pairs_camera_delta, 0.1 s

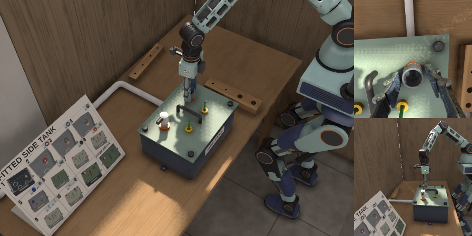R 52 -104 1555, 1 62 78, 39 -72 57, 53. Base. Camera 1324, -1 -63 -78

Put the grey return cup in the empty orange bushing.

position x=+0 y=-4 z=-5 rotation rx=+0.0 ry=+0.1 rz=+0.0 | base forward=+0 left=+0 turn_left=+0.0
